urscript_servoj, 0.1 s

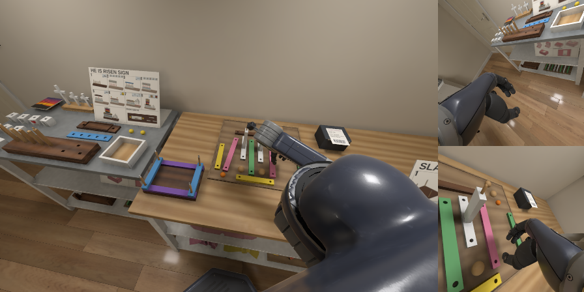R joints 95 61 -92 113 23 -110 93, 314 -497 88, -9 -5 -100, 1 -100 5, 30, tips 15 24 124, 24 69 125, 7 69 125, -10 40 66, -21 39 60. L joints 87 56 -49 118 58 -102 13, 386 410 221, 0 0 -100, -99 -17 0, 32, tips 15 -23 124, 23 -70 125, 7 -70 125, -10 -40 66, -22 -39 59. Torso joints 578. Base. Head -34 46. Camera 98 -45 621, 57 -39 -72, -56 -83 0
servoj([1.6630, 1.0715, -1.6096, 1.9640, 0.4012, -1.9260, 1.6269]) # right
rq_move(176) # right
set_thumb([0.015, 0.024, 0.124]) # right
set_index([0.024, 0.069, 0.125]) # right
set_middle([0.007, 0.069, 0.125]) # right
set_ring([-0.010, 0.040, 0.066]) # right
set_little([-0.021, 0.039, 0.060]) # right
servoj([1.5203, 0.9844, -0.8592, 2.0529, 1.0152, -1.7743, 0.2196]) # left
rq_move(171) # left
set_thumb([0.015, -0.023, 0.124]) # left
set_index([0.023, -0.070, 0.125]) # left
set_middle([0.007, -0.070, 0.125]) # left
set_ring([-0.010, -0.040, 0.066]) # left
set_little([-0.022, -0.039, 0.059]) # left
set_torso([0.578])
set_base([0.000, 0.000, 0.0000])
set_head([-0.6001, 0.8044])

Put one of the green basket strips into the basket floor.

servoj([1.6812, 1.0355, -1.5162, 1.7917, 0.3944, -1.9961, 1.7848]) # right
rq_move(177) # right
servoj([1.5209, 0.9824, -0.8614, 2.0533, 1.0129, -1.7729, 0.2187]) # left
rq_move(169) # left
set_middle([0.006, -0.071, 0.125]) # left
set_little([-0.021, -0.039, 0.058]) # left
set_base([0.000, 0.000, 0.0001])
